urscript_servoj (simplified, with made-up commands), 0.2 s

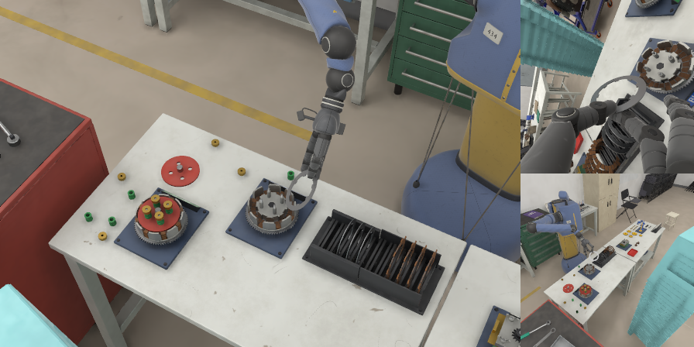R joints 111 45 -105 115 -50 -23 -62, 892 -121 251, 70 27 -66, -49 -49 -72, 32, tips 0 3 169, 15 103 172, -15 12 176. Torso joints 591. Base. Camera 1785 641 1749, -42 -45 -79, -71 71 -3
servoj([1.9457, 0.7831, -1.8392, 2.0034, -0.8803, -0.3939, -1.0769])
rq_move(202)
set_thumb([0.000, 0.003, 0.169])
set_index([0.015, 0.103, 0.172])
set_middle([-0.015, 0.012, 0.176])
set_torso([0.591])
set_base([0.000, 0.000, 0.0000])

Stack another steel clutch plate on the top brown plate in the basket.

servoj([1.9122, 0.8835, -1.8923, 2.0615, -0.6651, -0.4831, -1.4632])
rq_move(227)
set_thumb([0.000, 0.009, 0.166])
set_middle([-0.015, -0.004, 0.168])
set_base([0.000, 0.000, 0.0002])
